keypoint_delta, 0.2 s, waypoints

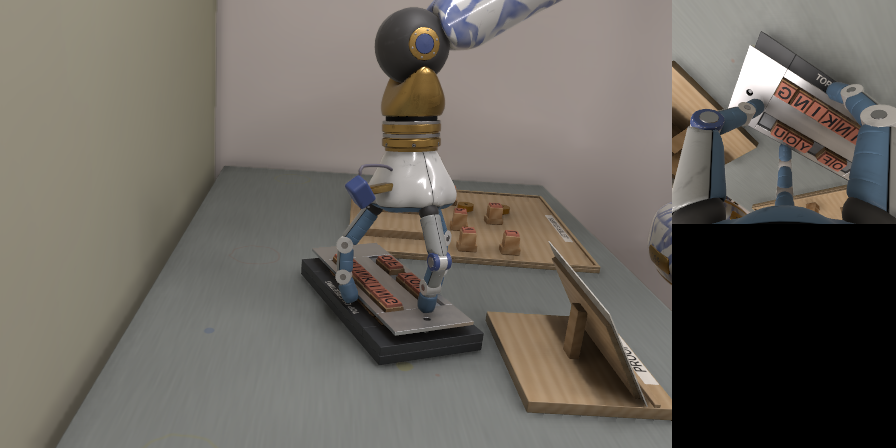R 98 302 689, 8 99 -15, -36 17 92, 82, tips 0 -34 147, 56 27 146, -42 27 147. Base. Camera 347, 2 32 95, 100 -6 0

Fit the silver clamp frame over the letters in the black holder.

R501501500493504515504498486t500499500i486497501m516497498 B500500500
